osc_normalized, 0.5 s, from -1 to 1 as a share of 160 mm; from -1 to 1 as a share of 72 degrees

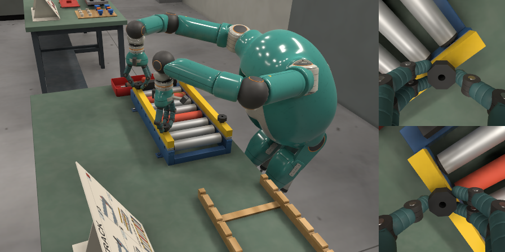R 561 -214 120, 0 0 -100, -87 49 0, 24, tips 0 -22 145, 12 20 146, -12 20 146. L 565 146 121, -1 0 -100, 69 72 -1, 24, tips 0 22 144, 12 -20 145, -12 -18 145. Base. Camera 927 1214 796, -34 -79 -51, -93 37 3

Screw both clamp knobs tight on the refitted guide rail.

[0.003, 0.000, -0.003, -0.002, -0.001, -0.826, 0.84, 0.000, 0.000, 0.000, 0.000, 0.000, 0.000, 0.000, 0.000, 0.000, 0.000, -0.003, -0.002, -0.003, -0.004, -0.830, 0.85, 0.000, 0.000, 0.000, 0.000, 0.000, 0.000, 0.000, 0.000, 0.000, 0.000, 0.000, 0.000]
